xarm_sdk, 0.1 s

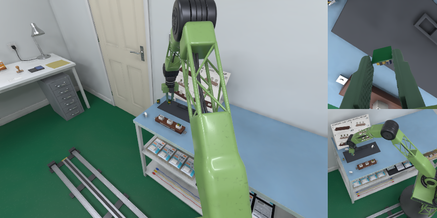R 904 -5 880, 0 0 -100, 11 -99 0, 27. Head -9 39. Camera 25 181 1525, 77 -12 -63, -16 -99 0
arm.set_servo_cartesian([904.3, -5.2, 879.9, 179.8, 0.0, 6.1])
arm.set_gripper_position(223)
head.move(-9.2, 38.9)

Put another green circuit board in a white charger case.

arm.set_servo_cartesian([859.4, 23.9, 888.8, 180.1, 0.5, -11.9])
arm.set_gripper_position(175)
